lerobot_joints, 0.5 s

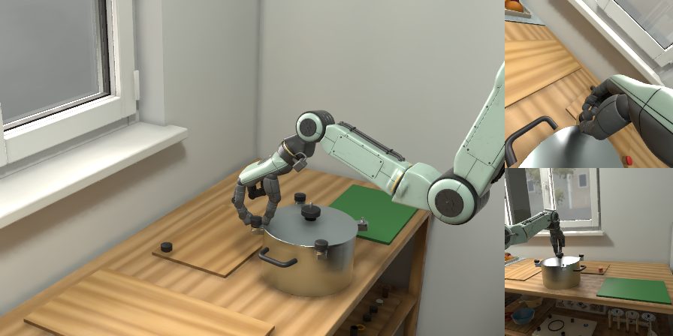R joints -11 13 96 13 -74 -20, 628 170 938, -1 0 -100, 85 52 -1, 22, tips 19 36 149, 31 77 150, 8 77 150, -13 51 68. Torso joints 770. Base. Camera -447 1210 1662, 67 -64 -37, -68 -73 2
{"j1.pos": -11.1, "j2.pos": 12.9, "j3.pos": 95.6, "j4.pos": 12.5, "j5.pos": -74.0, "j6.pos": -19.9, "grip.pos": 19, "thumb_x.pos": 19.0, "thumb_y.pos": 36.1, "thumb_z.pos": 148.8, "index_x.pos": 31.0, "index_y.pos": 76.5, "index_z.pos": 149.8, "middle_x.pos": 8.1, "middle_y.pos": 77.1, "middle_z.pos": 149.7, "ring_x.pos": -13.2, "ring_y.pos": 50.6, "ring_z.pos": 67.6, "t1.pos": 770.0, "forward.pos": 0.0, "left.pos": 0.0, "turn_left.pos": 0.0}

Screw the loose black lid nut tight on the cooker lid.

{"j1.pos": -20.8, "j2.pos": 11.5, "j3.pos": 97.4, "j4.pos": -15.3, "j5.pos": -74.8, "j6.pos": 24.3, "grip.pos": 6, "thumb_x.pos": 20.6, "thumb_y.pos": 46.4, "thumb_z.pos": 146.0, "index_x.pos": 29.9, "index_y.pos": 71.2, "index_z.pos": 148.3, "middle_x.pos": 8.0, "middle_y.pos": 72.4, "middle_z.pos": 147.9, "ring_x.pos": -13.7, "ring_y.pos": 51.0, "ring_z.pos": 67.2, "t1.pos": 770.1, "forward.pos": 0.1, "left.pos": 0.0, "turn_left.pos": 0.0}
